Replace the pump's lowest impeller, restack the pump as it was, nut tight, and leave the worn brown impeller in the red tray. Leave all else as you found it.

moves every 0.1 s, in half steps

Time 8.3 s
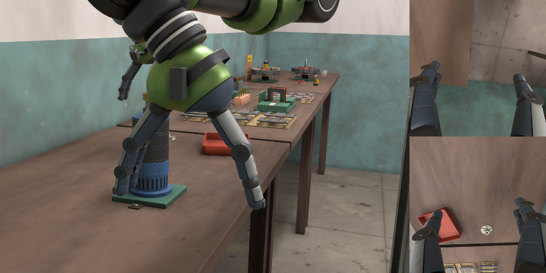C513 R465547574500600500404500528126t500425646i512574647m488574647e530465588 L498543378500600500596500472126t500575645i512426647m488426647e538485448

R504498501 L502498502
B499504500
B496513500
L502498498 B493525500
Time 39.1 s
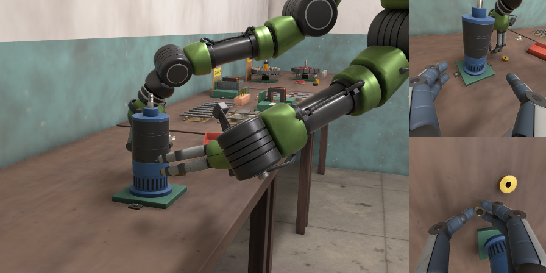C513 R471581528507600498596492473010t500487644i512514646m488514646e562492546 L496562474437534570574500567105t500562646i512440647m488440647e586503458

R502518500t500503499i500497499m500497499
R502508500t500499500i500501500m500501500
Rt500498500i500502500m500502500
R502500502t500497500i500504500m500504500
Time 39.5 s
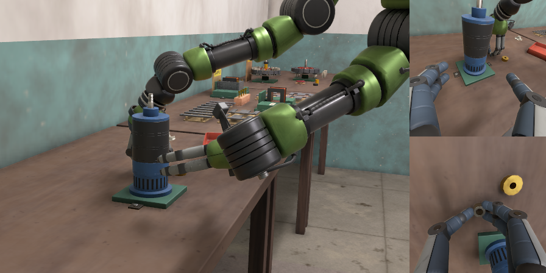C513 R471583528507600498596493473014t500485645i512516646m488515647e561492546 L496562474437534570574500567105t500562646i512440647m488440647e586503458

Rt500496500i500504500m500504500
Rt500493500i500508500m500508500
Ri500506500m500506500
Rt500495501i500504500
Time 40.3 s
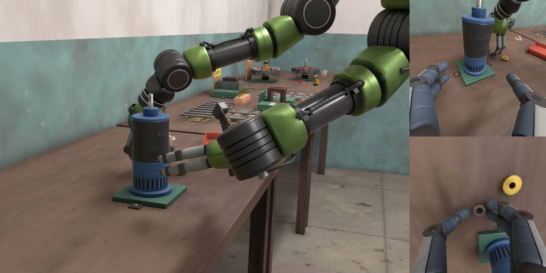C513 R471582529507600498596493473030t500476646i512523646m488523646e561492546 L496562474437534570574500567105t500562646i512440647m488440647e586503458

R505402497500502500500t500496500i500504500m500504500
R503376493500506500500t500495500i500505500m500505500
R504364491500510500500
R505356487500512500500
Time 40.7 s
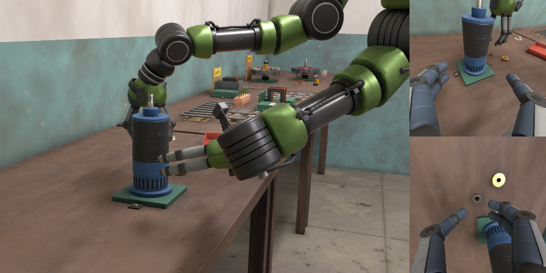C513 R471568528506600498596493472037t500472646i512527646m488526647e566495547 L496562474437534570574500567105t500562646i512440647m488440647e586503458

R505354485500514500500
R506354481500514500500
R504356478500516500500
R506368469502516500500
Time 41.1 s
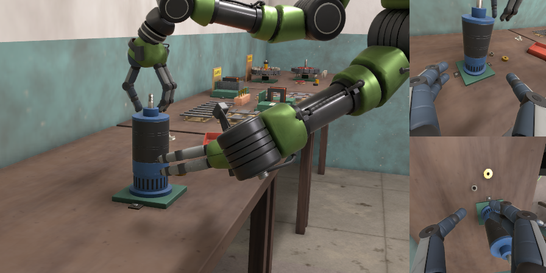C513 R471542525505600498593494464040t500471646i512528646m488528647e567495546 L496562474437534570574500567105t500562646i512440647m488440647e586503458

R507384453502516500500
R510410427502516500500
R513436403500516500500
R515460383500516502500
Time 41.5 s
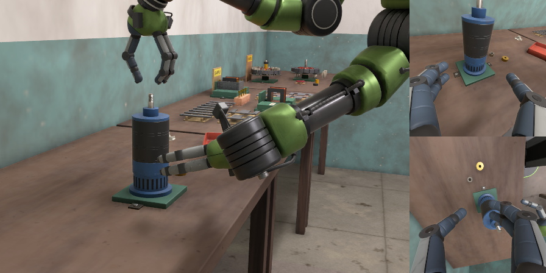C513 R472527515505600498589495456040t500471646i512528646m488528647e563492540 L496562474437534570574500567105t500562646i512440647m488440647e586503458

R515480379500516502500
R514502395500514502500
R511524421
R509546453500506500500
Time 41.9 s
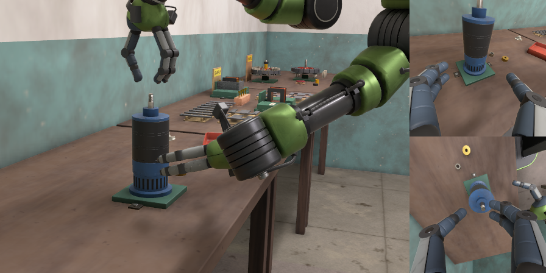C513 R474526498504600498586496449040t500471646i512528646m488528647e560488532 L496562473437534570574500567105t500562646i512440647m488440647e586503458

R504562478
R503568493
R504564501t500504500i500496500m500496500
R504550501t500505500i500495500m500495500
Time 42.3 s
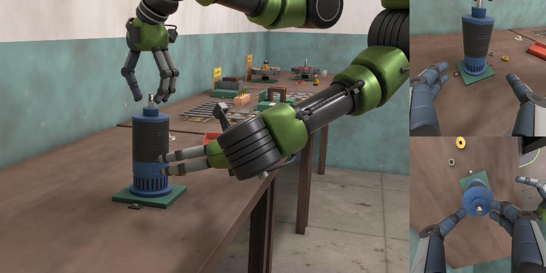C513 R474536495504600498585495448039t500471646i512528646m488528647e561488531 L496562474437534570574500567105t500562646i512440647m488440647e586503458

R504534501t500505500
R502518500t500505500i500495500m500495500
R502510502t500505500i500495500m500495500
Rt500505500i500495500m500495500
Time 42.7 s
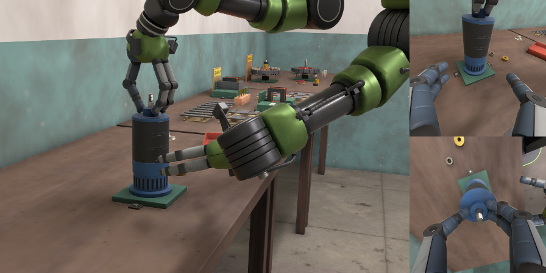C513 R474540495504600498585495448027t500478646i512522646m488522647e561488531 L496562474437534570574500567105t500562646i512440647m488440647e586503458

Rt500505500i500495500m500495500
Rt500503499i500498499m500498499
Rt500509497i500493498m500493498
Rt500515494i500489496m500488496
Rt500517493i500487495m500486495
Ri500487496
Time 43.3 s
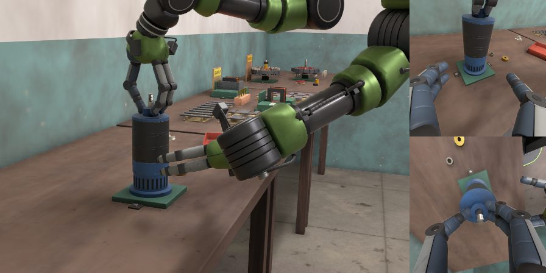C513 R474541495504600498585495448022t500481645i512520646m488520646e561488532 L496562474437534570574500567105t500562646i512440647m488440647e586503458

R504492501t500514495i500488496m500487496
R504484501t500513496i500489497m500488497
R502468500t500512496m500489497
R502454500i500490497
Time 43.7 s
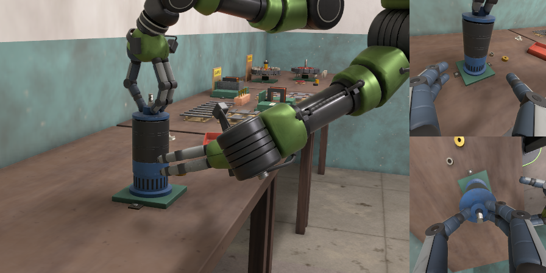C513 R474539495504600498585495448022t500481645i512519646m488520647e561489532 L496562474437534570574500567105t500562646i512440647m488440647e586503458

R502442500t500512496
R504436503 L502498502t500496500i500504500m500504500
R504432503 L497498507
R507434505t500511496i500491497m500490497 L491500513t500496500i500504500m500504500
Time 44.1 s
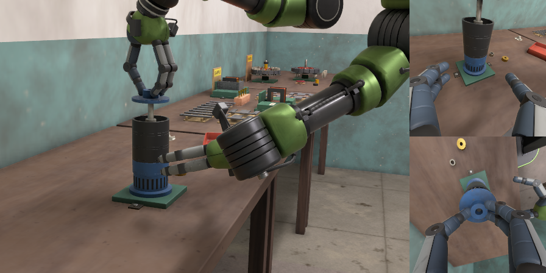C513 R474530495504600498585496448022t500481645i512519646m488520647e561488531 L496562474437534570574500567100t500559646i512442647m488442647e586503458

R520446514 L477500524t500496500i500504500m500504500
R537462528 L464502536i500502500m500502500
R562486547500502500500 L454502546i500502500m500502500
R581506563500504500500 L449504553t500497500i500503500m500503500
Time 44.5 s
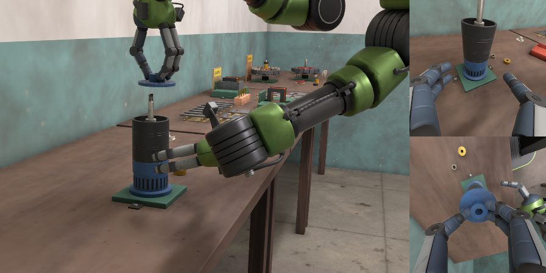C513 R479523498504600498585496448022t500481645i512519646m488520647e563490533 L491562478437534570575500567094t500556646i512445647m488445647e584504456

R594526571 L447502555t500492500i500507500m500507500
R596540572500504500500 L447502555t500497500i500502500m500502500
R585558564500504500500 L452500550t500501500i500499500m500499500
R569578552500506498500 L457500545
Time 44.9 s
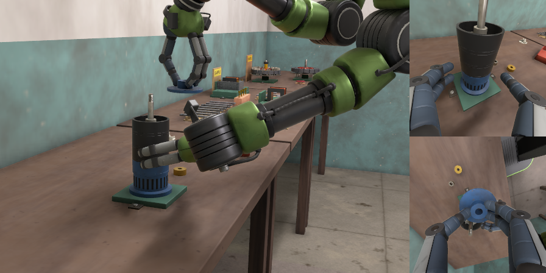C513 R493529509503600497584496446022t500481645i512519646m488520647e577498542 L483563487437534570574500567086t500552646i512449647m488449647e579504453

R552600539 L464498540
R539616530500506498500 L469498535
R530628524 L479496526
R526632521500504500500 L486496520t500496500i500504500m500504500
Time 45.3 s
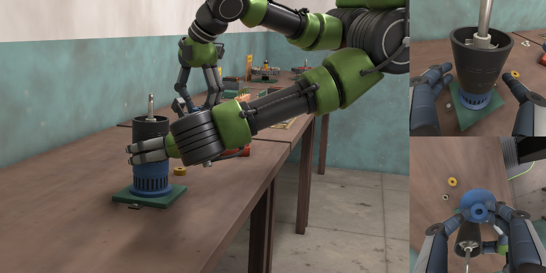C513 R499546514504600497582495443022t500481645i512519646m488520647e586501547 L477563492437534570574500567090t500554646i512447647m488447647e575504452

R525630517500504502500 L492498511t500489500i500512500m500512500
R522626514500504502500 Lt500489500
R517616509 Lt500489500i500512500m500512500
R511608506500502500500 L502500502t500499500i500501500m500501500
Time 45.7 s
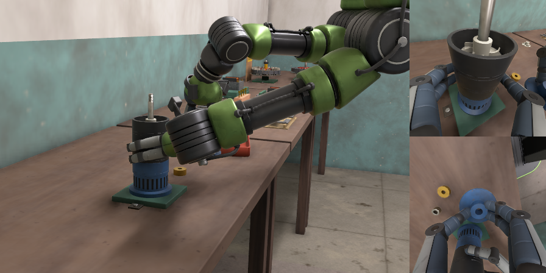C513 R502566516504600497581495442022t500481645i512519646m488520647e590502549 L476563494437534570574500567071t500545646i512457647m488456647e574504452

R507590503 Lt500496500i500503500m500503500
R504572503 L504502503t500491499i500506499m500507499
R502550502 Lt500488498i500509499m500509499
R502532502500500502500t500508497i500493498m500492497 Lt500489499
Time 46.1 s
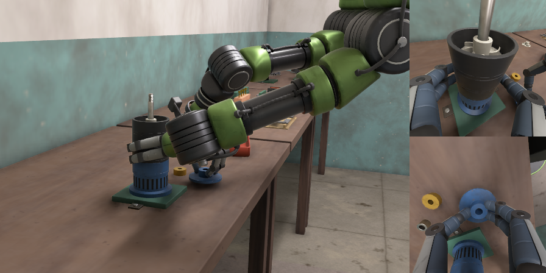C513 R503579517504600498581495441022t500481645i512519646m488520647e588502549 L476563494437534570574500567070t500544645i512457647m488457647e574504452

R502516500t500503499i500498499m500497499 Lt500487498i500511499m500512499
R502508500t500499500i500501500m500501500 Lt500487499
Rt500498500i500502500m500502500
Rt500497500i500503500m500503500
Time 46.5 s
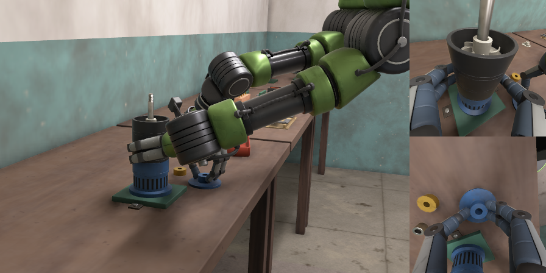C513 R503582517504600497581496441026t500478645i512521647m488521647e588502548 L476563494437534570574500567069t500543645i512457646m488457646e574504452

Rt500496500i500504500m500504500
Rt500493500i500508500m500507500
Ri500506500
Rm500504500
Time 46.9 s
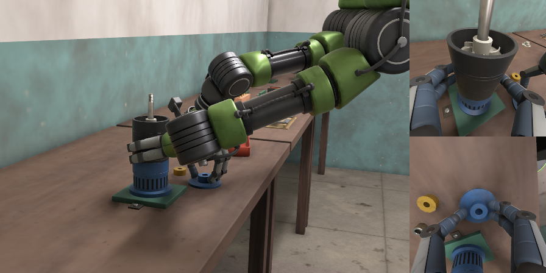C513 R503582517504600497581496441039t500472645i512528647m488528647e588502548 L476563494437534570574500567069t500543645i512457646m488457646e574504452

Rt500498500
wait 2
L502498500
L502492500
L502484500
L504472501
